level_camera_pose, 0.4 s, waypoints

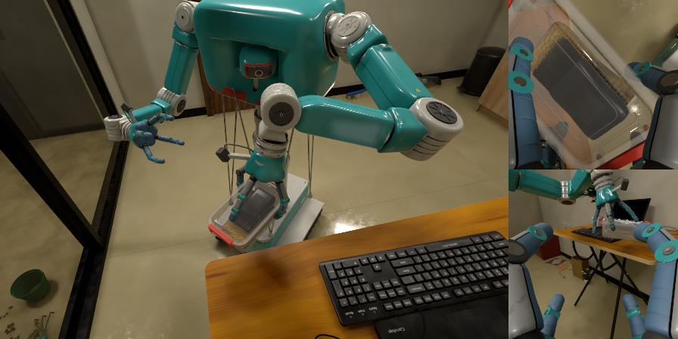R -266 442 618, 86 -12 -49, -26 74 -63, 105, tips 0 -59 123, 59 0 123, 0 59 123, -59 0 123. L -11 449 389, -21 96 -17, -75 -5 66, 86, tips 0 49 122, 78 0 121, 0 -51 122, -75 0 122. Camera 565, -3 67 74, 100 4 0
R434610405586488451474574437105t500500500i500500500m500500500r500500500 L497612347479596483425495566086t500500500i500500500m500500500r500500500

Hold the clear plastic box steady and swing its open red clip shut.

Rr499500500 L502615335487595473405496529071t500474496i499500501m500546487
